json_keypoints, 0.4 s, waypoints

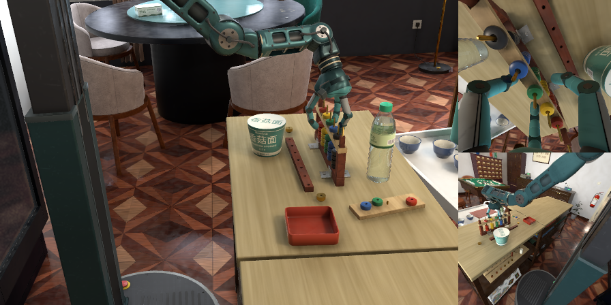R 602 24 916, -1 0 -100, -45 89 0, 64, tips 0 -40 153, 35 20 152, -34 20 152. Base. Camera 222 -1224 1492, 6 89 -46, 100 -9 -4
{"arm": {"points": [602.6, 23.5, 1036.1, 620.6, -13.6, 915.9, 583.1, 61.2, 916.3], "thumb": [0.0, -40.1, 152.5], "index": [35.0, 20.2, 152.1], "middle": [-34.5, 19.9, 152.3]}, "base": [0.0, 0.0, 0.000]}

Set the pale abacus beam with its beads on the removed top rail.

{"arm": {"points": [600.2, 23.6, 1033.0, 618.5, -13.5, 912.9, 581.1, 61.1, 913.1], "thumb": [0.0, -39.9, 152.5], "index": [34.9, 20.4, 152.2], "middle": [-34.0, 20.2, 152.3]}, "base": [0.1, 0.0, 0.000]}
